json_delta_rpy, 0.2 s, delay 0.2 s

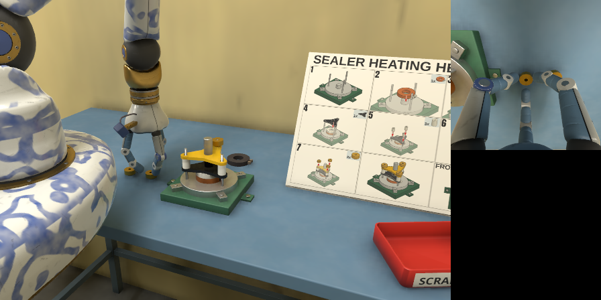R 383 -2 31, -1 0 -100, 50 87 0, 28, tips 0 -22 147, 19 11 147, -19 11 146. Base. Camera -280 -458 404, 85 35 -39, 38 -92 0

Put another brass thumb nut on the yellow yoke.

{"arm": {"position": {"x": -0.2, "y": 0.4, "z": -1.7}, "rotation": {"roll": 0.1, "pitch": 0.2, "yaw": -0.4}}}
